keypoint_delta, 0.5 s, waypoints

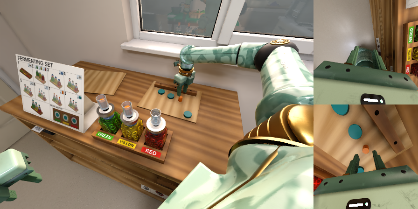R 142 443 540, 0 100 0, 77 0 64, 40. L -321 350 70, -12 98 12, 71 0 71, 40. Base. Head -40 45. Camera 518, 0 71 71, 100 0 0

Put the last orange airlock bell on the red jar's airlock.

R499529501500500502499500503 L499500500 B500500500 E501500
